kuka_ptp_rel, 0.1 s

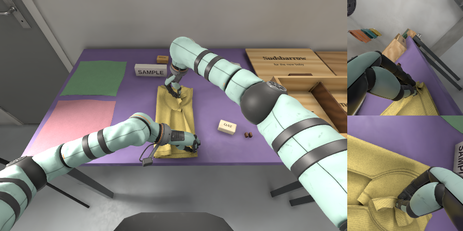R joints 85 13 -58 38 100 -92 6, 604 -17 34, -22 -38 -90, 45 78 -44, 0, tips 12 35 103, 14 47 104, 4 45 104. L joints 45 34 -54 112 84 -48 -12, 371 -65 26, 1 -42 -91, -4 91 -42, 0, tips 12 -30 105, 18 -41 105, 5 -40 106. Torso joints 222. Base. Head 0 45. Camera 153 1 515, 59 0 -81, 0 -100 0

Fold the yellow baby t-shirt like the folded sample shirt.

R: PTP_REL {A1 -0.30, A2 0.53, A3 -0.05, A4 1.09, A5 0.03, A6 -0.20, A7 0.54}
L: PTP_REL {A1 0.09, A2 -0.29, A3 -0.09, A4 -0.24, A5 -0.18, A6 0.01, A7 0.07}
